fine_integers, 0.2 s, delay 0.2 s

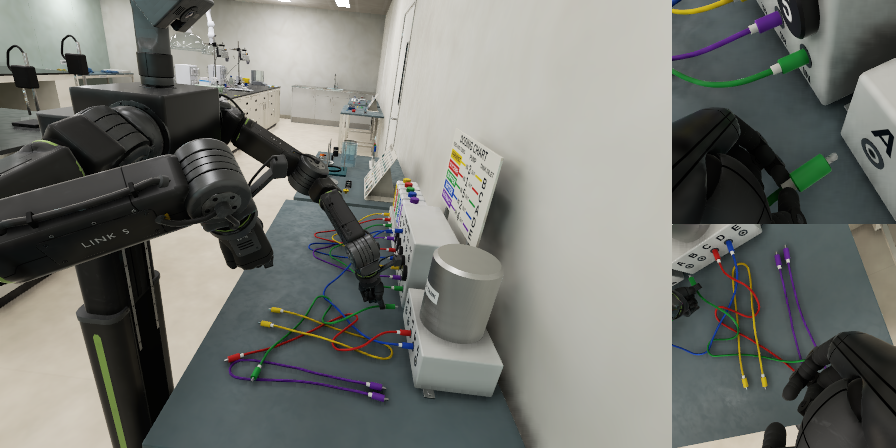R 322 -250 367, -24 92 -32, 42 -19 -89, 11, tips 14 23 90, 15 56 92, 5 36 63, -9 34 55, -18 33 50. L 591 35 37, 38 -38 -85, -1 -92 40, 0, tips 15 -31 91, 16 -45 92, 6 -38 53, -9 -36 47, -18 -35 43. Base. Camera 457 -748 628, -2 91 -41, 99 6 9
32216,-24983,36669,-18017,-5837,-717,1093,1435,2268,9043,1468,5607,9178,541,3635,6272,-853,3358,5501,-1829,3255,5041,59051,3539,3691,26801,1036,5267,0,1461,-3086,9072,1559,-4485,9237,562,-3769,5257,-892,-3614,4688,-1844,-3547,4291,0,0,0

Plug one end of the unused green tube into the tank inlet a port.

32192,-24963,36680,-18016,-5833,-714,1103,1420,2290,8992,1468,5617,9183,538,3647,6209,-855,3360,5526,-1723,3256,4989,60584,2535,3502,26805,919,5228,0,1561,-3787,8673,1759,-3786,8738,562,-3773,5253,-909,-3631,4654,-1809,-3550,4302,-11,4,-1
